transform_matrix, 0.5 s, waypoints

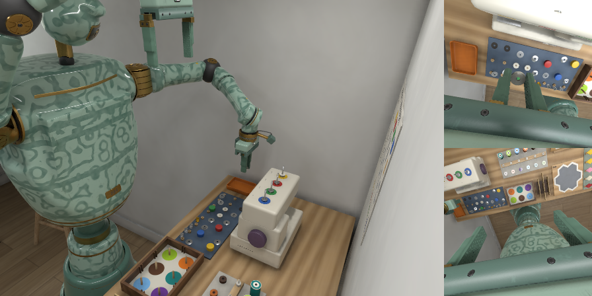R 381 11 712, 6 0 -100, 0 -100 0, 110. L 404 408 242, 1 -1 -100, 1 -100 1, 22. Base. Camera 801 -520 847, -42 78 -46, 87 50 4
right matrix: 0.998 -0.004 0.060 0.381 -0.004 -1.000 -0.002 0.011 0.060 0.001 -0.998 0.712; gripper: 0.110
left matrix: 1.000 0.010 0.009 0.404 0.010 -1.000 -0.009 0.408 0.009 0.009 -1.000 0.242; gripper: 0.022
base: 0.000 0.000 0.000

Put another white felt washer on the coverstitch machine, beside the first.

right matrix: 0.998 -0.004 0.059 0.382 -0.004 -1.000 -0.001 0.011 0.059 0.001 -0.998 0.712
left matrix: 1.000 0.011 0.006 0.488 0.011 -1.000 -0.008 0.388 0.006 0.008 -1.000 0.318; gripper: 0.018
